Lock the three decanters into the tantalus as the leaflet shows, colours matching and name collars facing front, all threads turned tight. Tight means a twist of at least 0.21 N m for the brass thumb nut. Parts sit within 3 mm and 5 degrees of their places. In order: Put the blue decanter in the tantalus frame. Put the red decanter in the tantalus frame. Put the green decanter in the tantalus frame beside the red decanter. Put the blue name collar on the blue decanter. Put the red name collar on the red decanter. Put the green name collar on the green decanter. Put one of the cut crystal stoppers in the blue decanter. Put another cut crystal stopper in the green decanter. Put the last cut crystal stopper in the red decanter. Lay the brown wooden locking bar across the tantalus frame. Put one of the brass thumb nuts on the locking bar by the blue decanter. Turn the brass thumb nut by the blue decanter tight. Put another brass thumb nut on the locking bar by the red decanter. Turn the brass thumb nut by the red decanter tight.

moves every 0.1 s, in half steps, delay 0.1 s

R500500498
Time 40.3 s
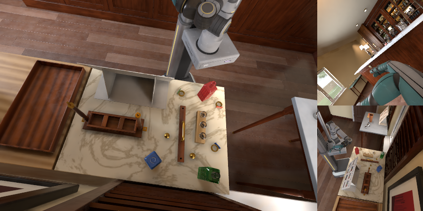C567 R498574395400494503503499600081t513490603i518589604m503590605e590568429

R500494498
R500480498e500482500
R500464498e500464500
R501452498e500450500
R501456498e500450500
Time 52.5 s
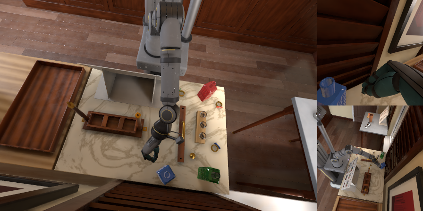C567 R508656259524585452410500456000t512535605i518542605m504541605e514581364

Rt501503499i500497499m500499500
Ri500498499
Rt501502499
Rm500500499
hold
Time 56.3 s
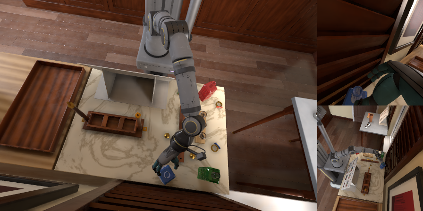C567 R521652249516585449405500470054t513506605i518573606m503573606e521592357

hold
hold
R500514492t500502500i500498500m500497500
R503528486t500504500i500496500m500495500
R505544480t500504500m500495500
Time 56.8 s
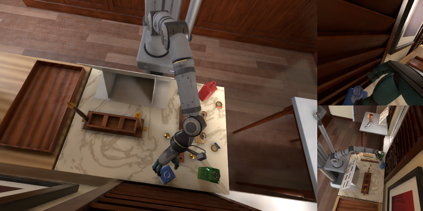C567 R522654248516585450405500470049t513508605i517570606m504569606e521594356

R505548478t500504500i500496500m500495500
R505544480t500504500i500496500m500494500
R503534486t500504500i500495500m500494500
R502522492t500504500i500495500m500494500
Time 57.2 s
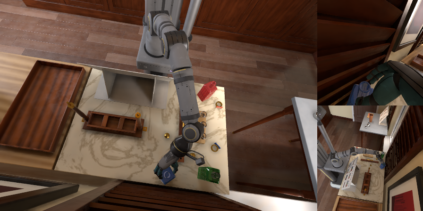C567 R523661245516585450405500470038t513513605i517565606m504563606e522601352

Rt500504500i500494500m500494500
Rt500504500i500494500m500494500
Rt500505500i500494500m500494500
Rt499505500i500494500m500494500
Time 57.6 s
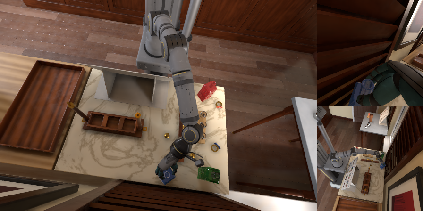C567 R523662244516585450405500470028t513517605i517559606m504557606e522602352

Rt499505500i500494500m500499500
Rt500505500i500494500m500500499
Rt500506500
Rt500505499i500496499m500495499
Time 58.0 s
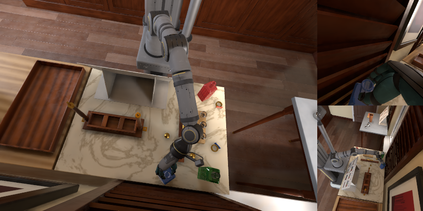C567 R523661244516585450405500470021t513522605i518555606m503556606e522602352

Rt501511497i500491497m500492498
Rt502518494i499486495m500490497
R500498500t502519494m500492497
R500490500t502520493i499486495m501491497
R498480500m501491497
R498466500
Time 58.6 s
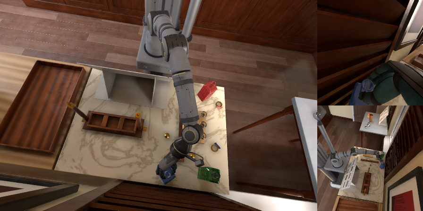C567 R523661244516585450405500470019t512522604i517553606m503554606e522602352

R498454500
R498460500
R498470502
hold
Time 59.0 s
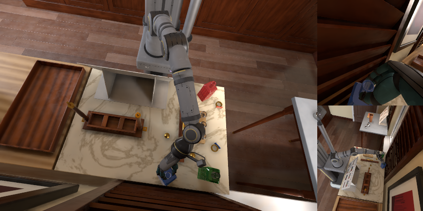C567 R523656244516585450405500470019t512522604i517553606m503554606e522600353

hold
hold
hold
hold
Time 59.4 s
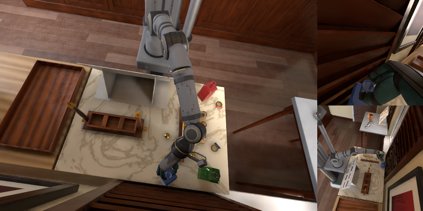C567 R523655244516585450405500470019t512522604i517553606m503554606e522600353

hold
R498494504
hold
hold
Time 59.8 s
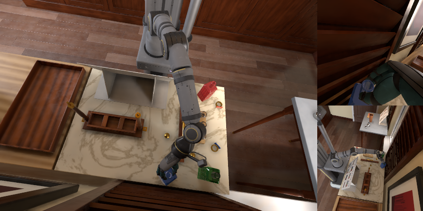C567 R523655244516585450405500470019t512522604i517553606m503554606e522600353

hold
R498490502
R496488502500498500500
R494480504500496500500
